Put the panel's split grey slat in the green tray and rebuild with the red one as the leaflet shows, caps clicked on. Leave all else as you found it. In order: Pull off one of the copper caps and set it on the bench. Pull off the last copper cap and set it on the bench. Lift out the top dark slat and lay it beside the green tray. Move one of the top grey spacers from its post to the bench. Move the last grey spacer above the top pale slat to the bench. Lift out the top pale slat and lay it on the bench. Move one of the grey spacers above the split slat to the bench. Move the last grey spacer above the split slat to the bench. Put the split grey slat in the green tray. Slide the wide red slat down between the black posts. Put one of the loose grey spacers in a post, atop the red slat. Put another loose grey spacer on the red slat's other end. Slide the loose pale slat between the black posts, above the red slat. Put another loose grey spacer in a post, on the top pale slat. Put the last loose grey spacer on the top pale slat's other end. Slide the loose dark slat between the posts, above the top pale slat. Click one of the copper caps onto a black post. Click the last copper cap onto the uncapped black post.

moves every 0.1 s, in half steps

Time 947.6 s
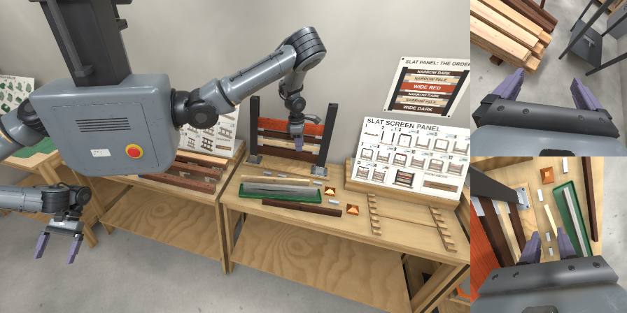C536 R568653483519598493466500406034e545536433 L341676364480559421403478508094e282608379

R555564437503500506500
R557566437503500506500
R557566439501500504500
R555566439501500504500
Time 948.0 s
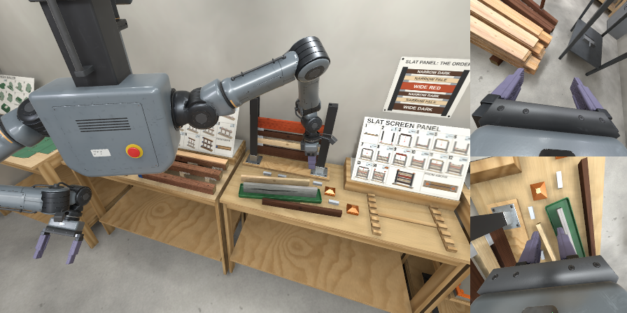C536 R582670468515599494466499406034e548542430 L342676364480559421403478508094e282608379

R557564437503500504500
R557564435503500504500
R557566437503500504500
R554562441503500504500
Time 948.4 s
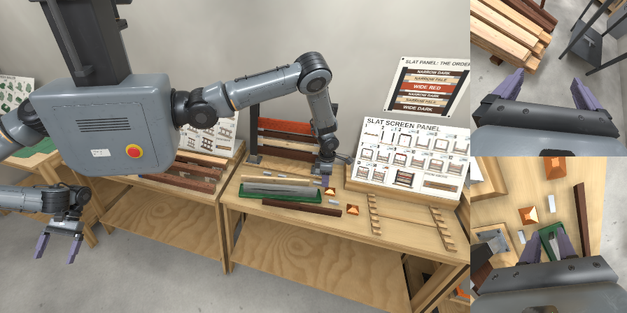C536 R593683455512599495466500406034e552552430 L342676364480559421403478508094e282608379

R541548453503500504500
R528532469
R514516486
hold
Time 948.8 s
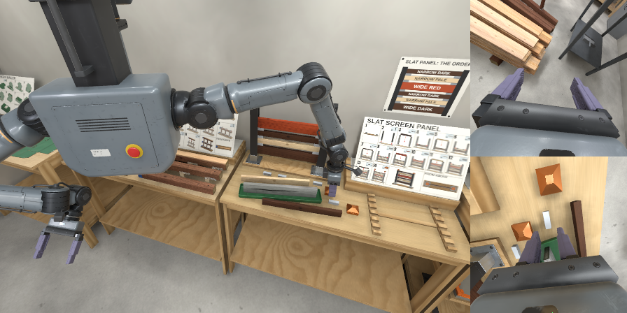C536 R600691448510599496466500406034e553559431 L341676364480559421403478508094e282608379

R500500500
R500500500
R500502500
R500516500
R500532502
R500548500
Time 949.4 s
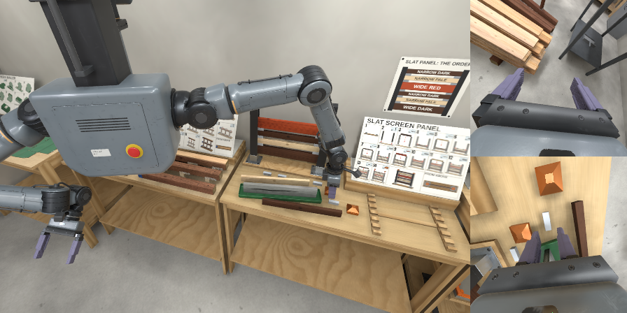C536 R600694448510599496466500406034e554562431 L342676364480559421403478508094e283608379

R500558500500502500500
R500552500
R498536500500500500500
R500518500
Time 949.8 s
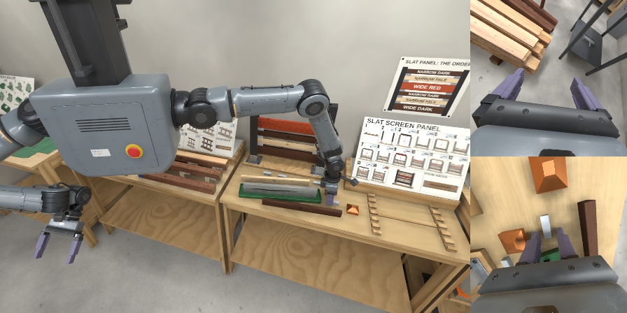C536 R600706448509599496465500406034e555572432 L341676364480559421403478508094e282608379

hold
hold
R500498500500500500466
hold
hold
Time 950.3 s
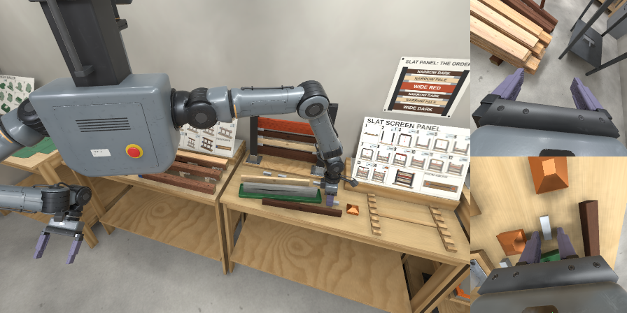C536 R600706448510599496465500406034e555573432 L341676364480559421403478508094e282608379

hold
hold
hold
hold
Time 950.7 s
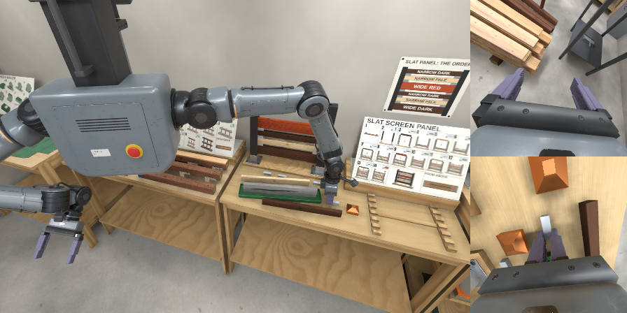C536 R600706448510599496465500406014e555573432 L341676364480559421403478508094e283608379

hold
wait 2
R500480500
R498456500
R497428507
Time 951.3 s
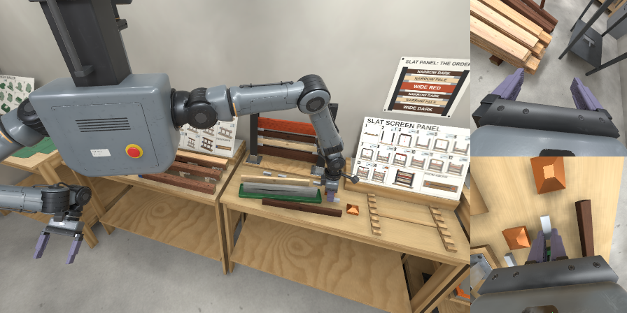C536 R600701448510599496465500406014e555568432 L341676364480559421403478508094e282608379

R490408514
R481400523
R473404535
R468406539
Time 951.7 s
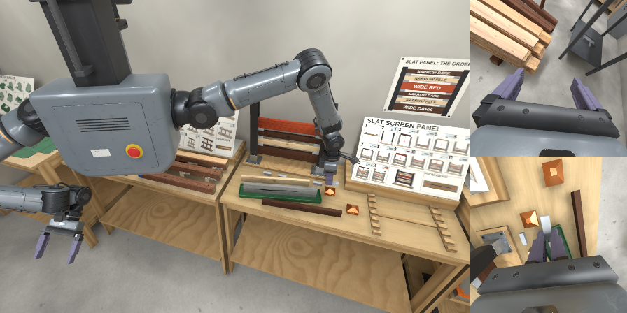C536 R595677454510599497465500406014e551549430 L342676364480559421403478508094e283608379

R466406540
R468406539
R468406539
R468406539
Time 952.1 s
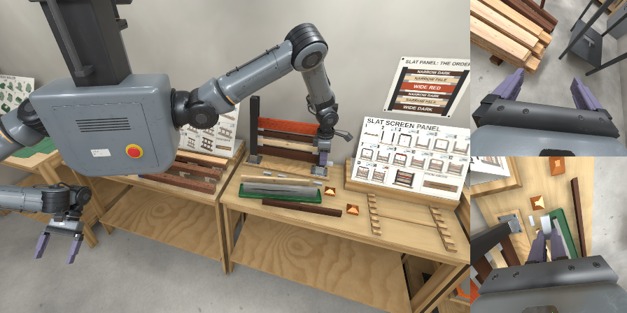C536 R588656462510599496465500406014e544534427 L342676364480559421403478508094e283608379

R468406541
R471410547
R474414557e468456515
R485430573
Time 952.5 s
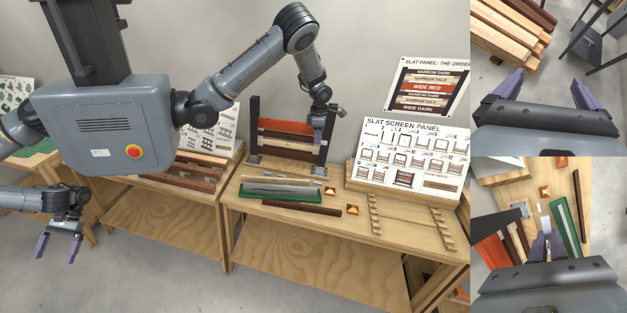C536 R582636474510599496465500406014e536522428 L341676364480559421403478508094e283608379

R495448588
R507470598
R516486603
R519496600
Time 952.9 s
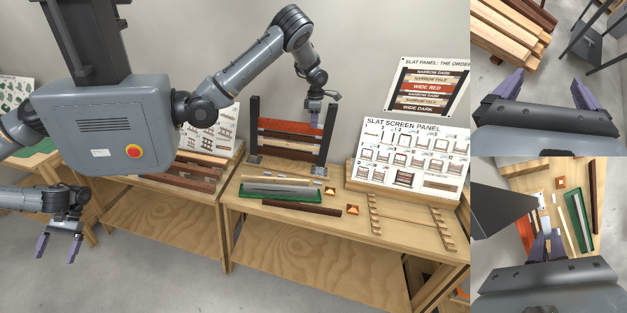C536 R584630496509599496465499406014e537524441 L342676364480559421403478508094e283608379

R520502590
R519512560
R518520528
R521518505
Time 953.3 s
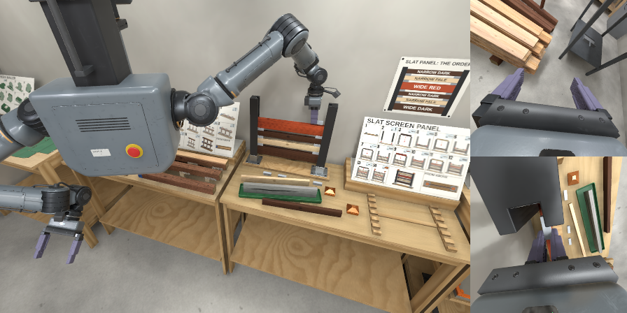C536 R587633507509599496465499406014e537530454 L341676364480559421403478508094e283608379

R521510495
R523504492
R523502490
R513502494
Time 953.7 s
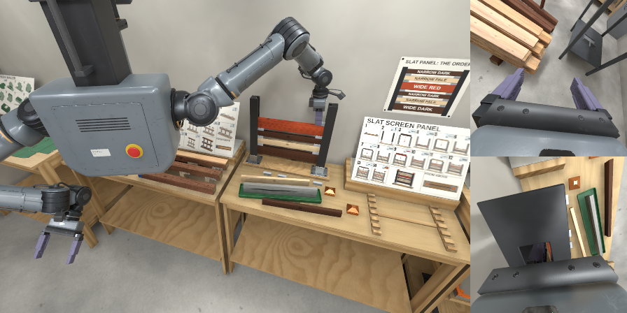C536 R592634505509599496465500406014e539532454 L341676364480559421403478508094e283608379

hold
R502500500
hold
hold
R500500500
R500500500500500500520
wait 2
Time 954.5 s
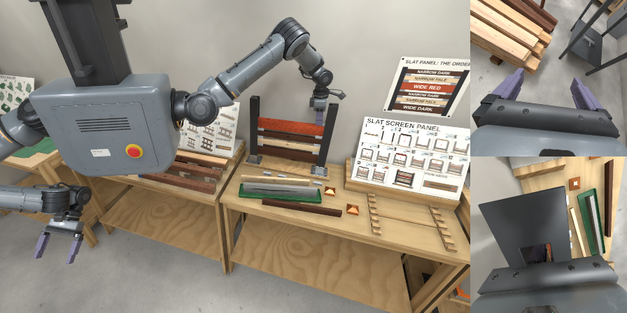C536 R593634505509599496465500406014e539533454 L341676364480559421403478508094e283608379

hold
hold
hold
hold
hold
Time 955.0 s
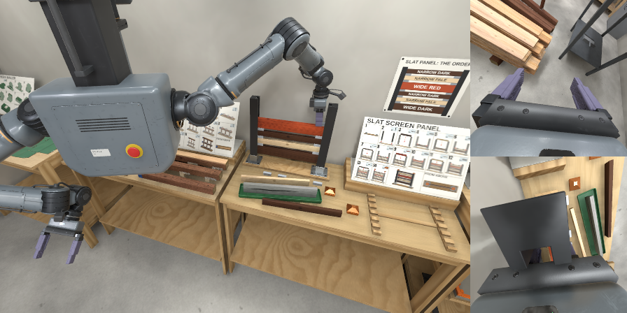C536 R593634505509599496465500406034e539533454 L341676364480559421403478508094e283608379

R492482503
R484466504e484472498
R478464499
R468476489501500504500
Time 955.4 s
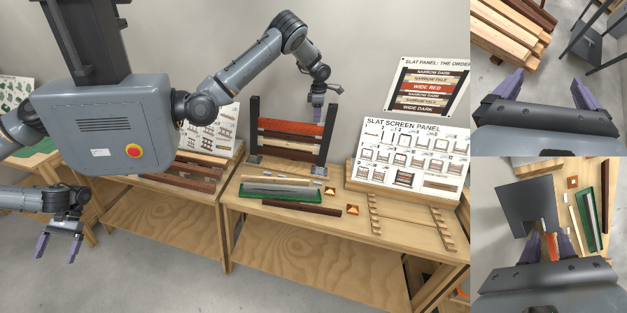C536 R589628505509600497465500406034e536528453 L342676364480559421403478508094e283607379

R453504471503500508500
R438528455503500510500
R430546450504500512500
R426556455504500514500
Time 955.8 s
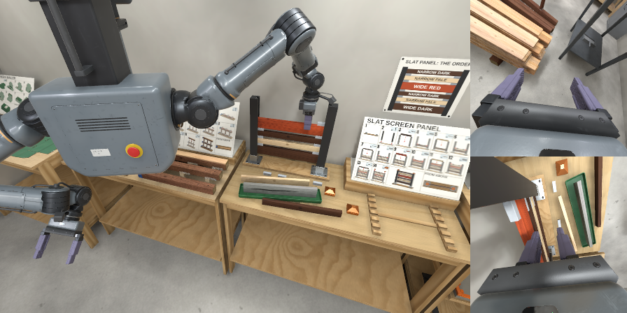C536 R575635496502600500465500406034e538526440 L341676364480559421403478508094e283607379

R428566468504500516500
R431576484504500516500
R437582500504500514500
R445586508506500513500
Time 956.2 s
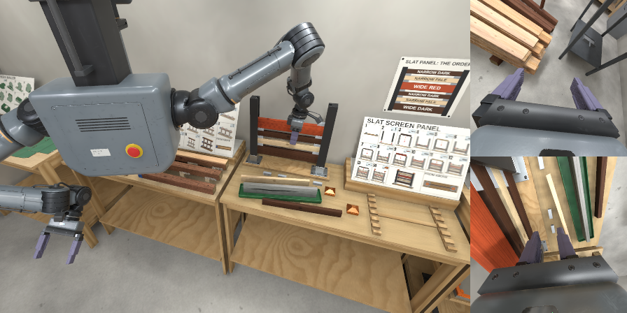C536 R562650493492600503465500406034e544534435 L342676364480559421403478508094e283607379

R448588514506500513500e528560512
R448590518506500513500e527568518
R448588518504500514500
R448588516504500514500
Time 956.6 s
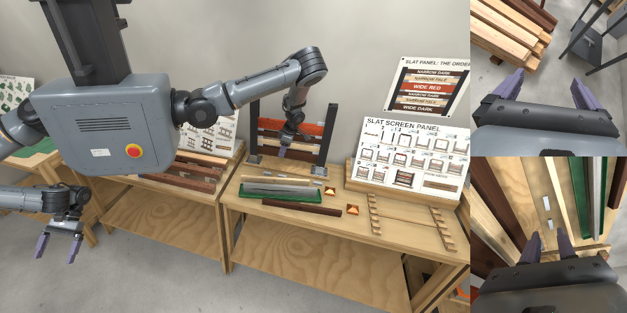C536 R548673497480598507465499406034e551549438 L341676364480559421403478508094e283607379

R448586516506500513500
R452582515506500513500
R464564514505500509500
R475542510503500506500
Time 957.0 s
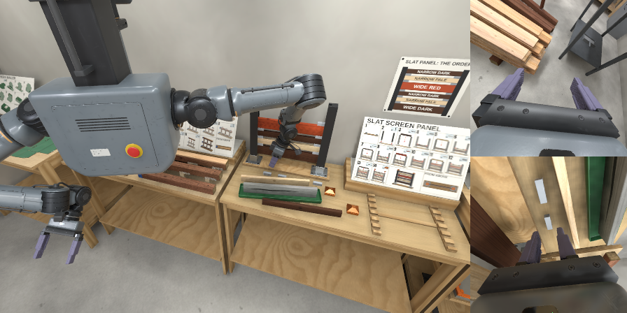C536 R539688500472595510465500406034e554568438 L341676364480559421403478508094e283607379

R488522504
hold
hold
hold
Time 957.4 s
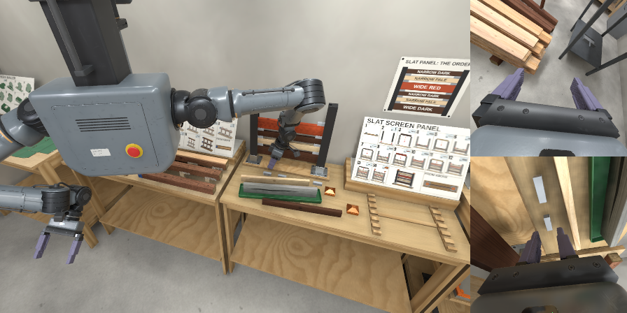C536 R538690500471595510465500406034e554572438 L342676364480559421403478508094e283607379

R500514502
R500532502
R498550500
R498558500
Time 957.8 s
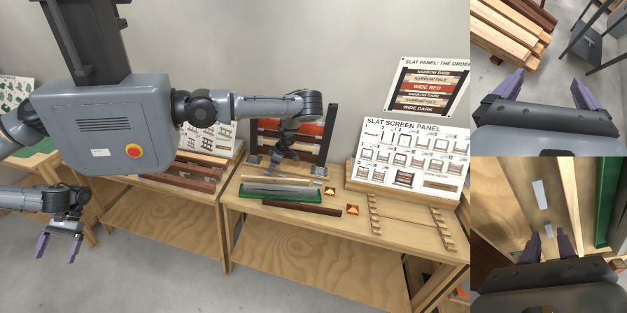C536 R538699500471595510465500406034e554580437 L342676364480559421403478508094e283607379

R500550500
R500536500
R502518500
hold
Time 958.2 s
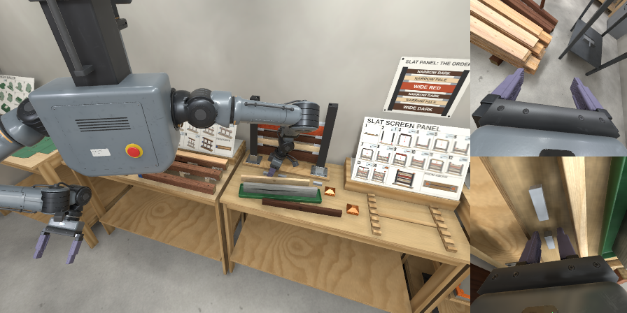C536 R538705500471595510465500406034e553590436 L341676364480559421403478508094e283607379

R500500500
R498500500500500502466
hold
R500500500
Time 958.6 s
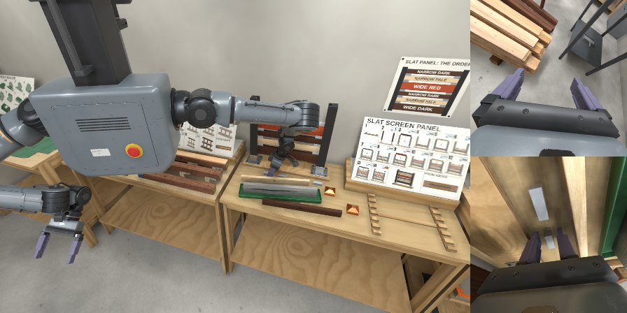C536 R538705500470595510465500406034e553590436 L341676364480559421403478508094e283607379

hold
hold
hold
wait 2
R500480500
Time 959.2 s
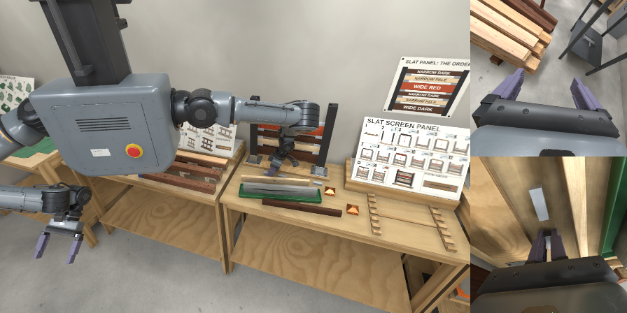C536 R538705500470595511465500406014e553590436 L342676364480559421403478508094e283607379

R500454502
R503424504
R499404506500500500500
R494394511
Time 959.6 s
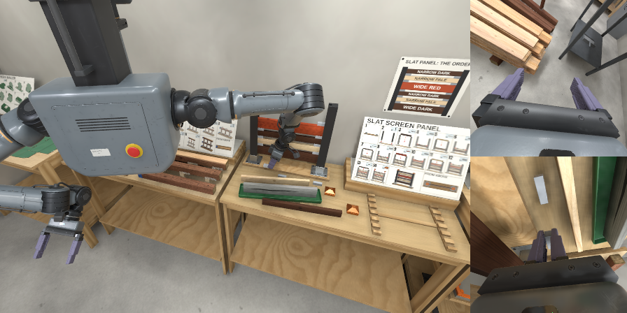C536 R538693501471595511465500406014e554572438 L341676364480559421403478508094e283607379

R490394516
R491394520
R491394520
R491396520
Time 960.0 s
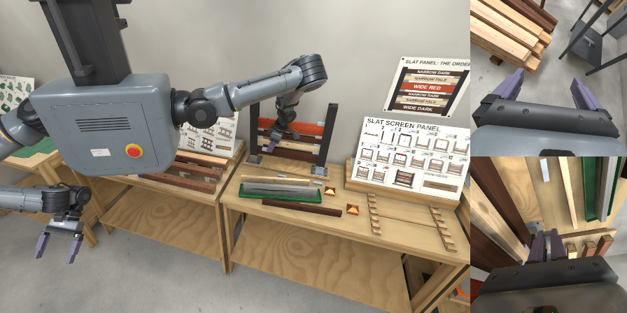C536 R536666505471595511465500406014e551552437 L342676364480559421403478508094e283607379

R491396520
R491394520
R491396522e476444489
R494404527
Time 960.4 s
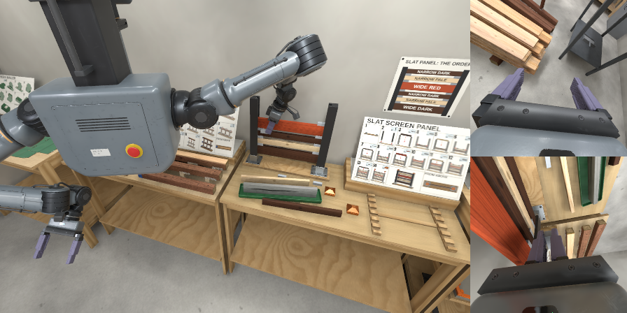C536 R534642510471595511465500406014e547539434 L342676364480559421403478508094e283608379

R498418537
R507448558
R513480573
R507506562
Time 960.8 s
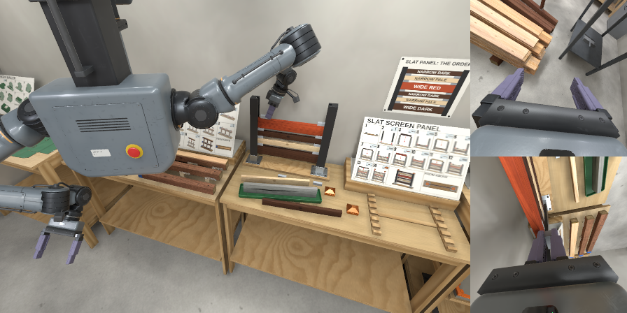C536 R535630522471595510465499406014e544535443 L342676364480559421403478508094e282608379

R498518541
R489518522
R481512511
R477506508
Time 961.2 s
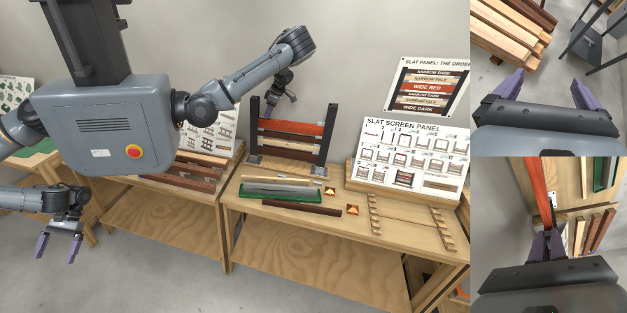C536 R532633528471595510465500406014e543537449 L341676364480559421403478508094e282608379

R479502507
R485500506
hold
hold
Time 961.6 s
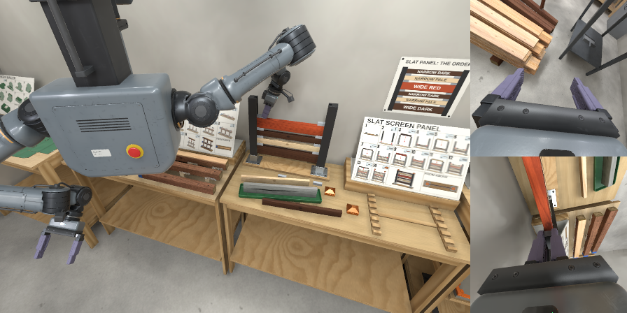C536 R531633528472595510465500406014e543537450 L342676364480559421403478508094e282608379

hold
R502502500
R510502497
R515500492
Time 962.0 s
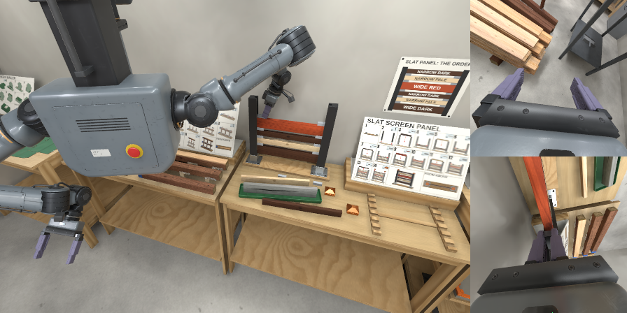C536 R531634528471595510465500406014e543537449 L342676364480559421403478508094e282608379

R515498492
R502500498
R488502504
R481500507
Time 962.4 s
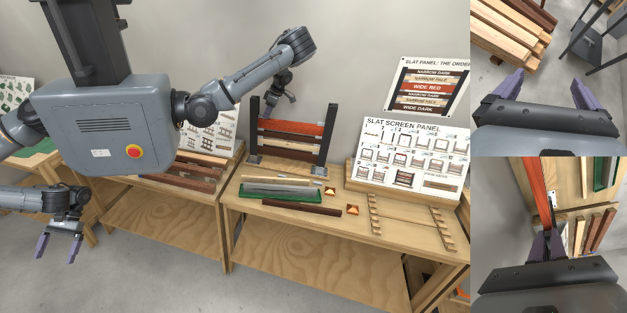C536 R532634528471595511465500406014e543537449 L342676364480559421403478508094e282608379

R481500507
hold
R498500500
hold
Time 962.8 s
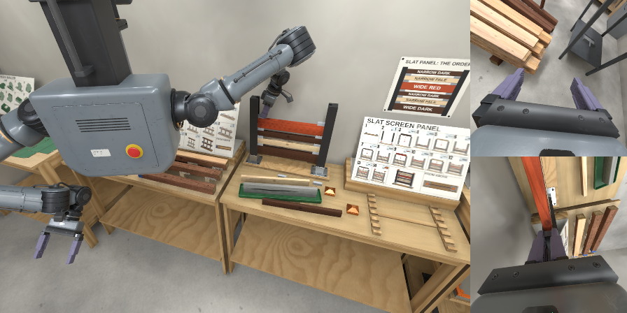C536 R529634528471595511465500406014e543537449 L342676364480559421403478508094e282608379

hold
R500500500500500500520
hold
hold
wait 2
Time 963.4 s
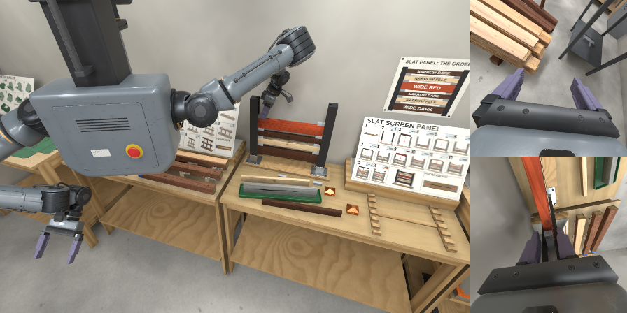C536 R529634528471595511465500406034e543537449 L341676364480559421403478508094e282608379

hold
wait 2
R506484499e495486495
R512468496
R514462488
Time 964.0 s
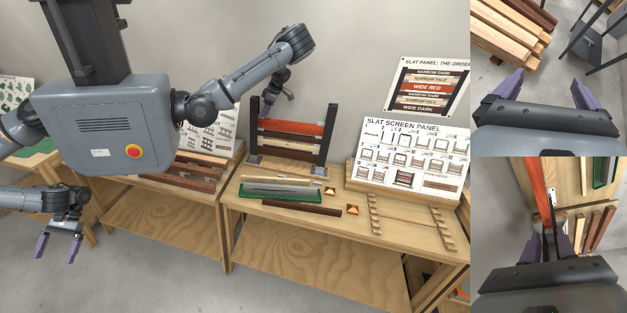C536 R531630528471595511465500406034e542535448 L341676364480559421403478508094e283607379

R510470474500500498500
R497492454499498496500
R486518433497496494518
R484540424497494492500
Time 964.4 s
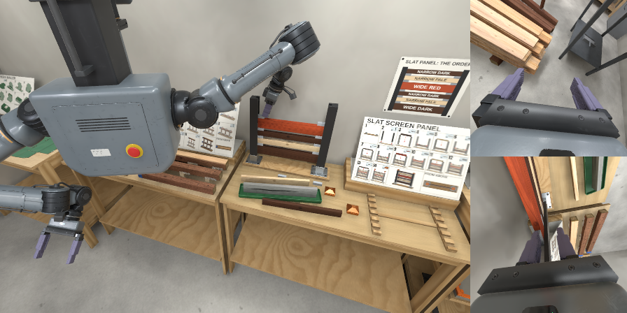C536 R531627520473596510466500406034e543533439 L342676364480559421403478508094e283608379

R488554423497492490500e504500459
R495566430494492487500
R505578441494490485500
R510584448495488483500
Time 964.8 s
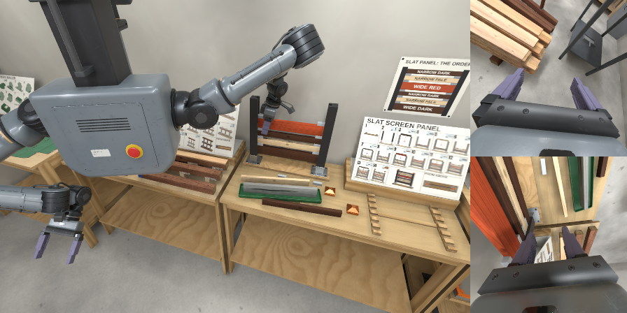C536 R530643503482598505473500404052e544535434 L341676364480559421403478508094e282608379

R511586452495488483500
R511584454495490483500
R511578456497490482500
R509560466498492486500
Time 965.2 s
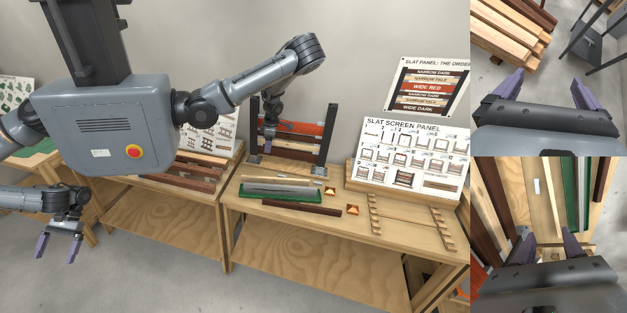C536 R532662492495600501481500402052e547541438 L341676364480559421403478508094e282608379

R507540477498494490500
R504518487
hold
R500500500
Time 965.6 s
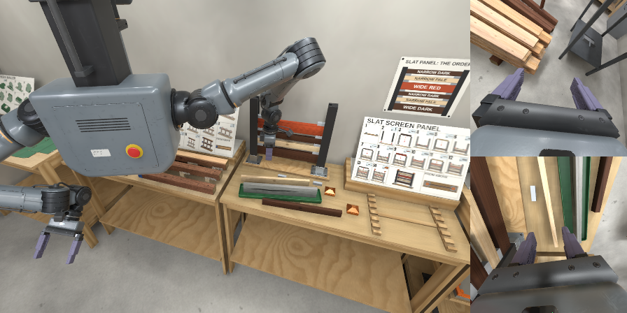C536 R533667489500600500484500401052e548544439 L341676364480559421403478508094e282608379

hold
R500504500500500500482
R504516499
R510534497
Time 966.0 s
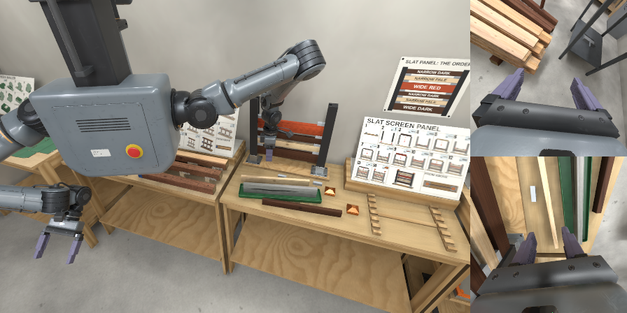C536 R534670489500600500484500401044e549545439 L342676364480559421403478508094e282608379

R517560493
R523580490
R525588490
R525590490
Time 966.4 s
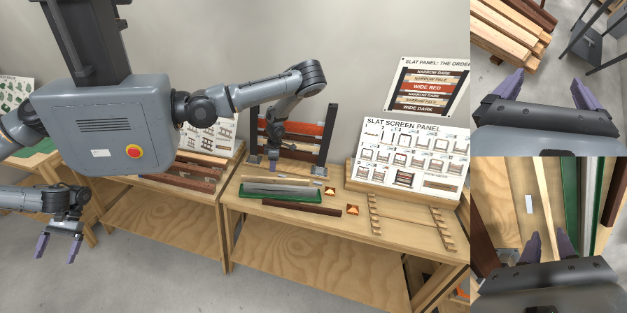C536 R539687487499600500484500401034e553559440 L342676364480559421403478508094e282608379

R519586491
R513576494
R506558497
R502540500
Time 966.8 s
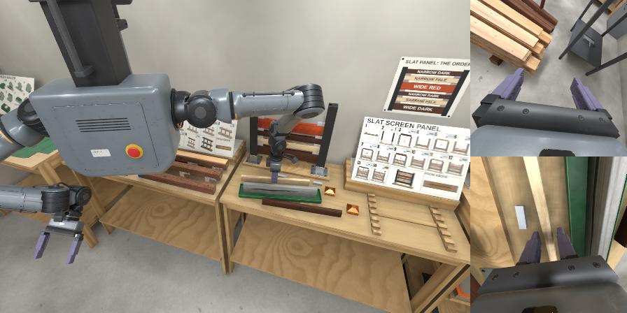C536 R541703485499600500484500401034e554576437 L341676364480559421403478508094e282608379

R500522502
hold
hold
R500500500500500500466
hold
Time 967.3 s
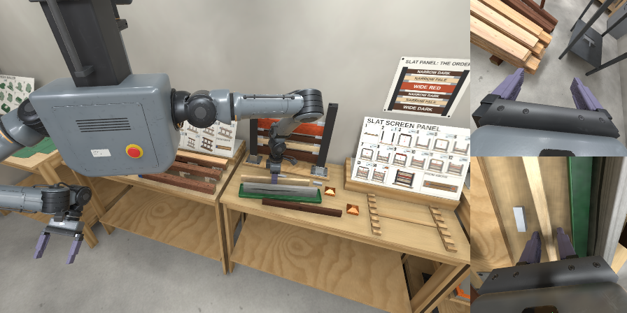C536 R541705486500600500484500401034e554580437 L342676364480559421403478508094e282608379

hold
hold
hold
hold
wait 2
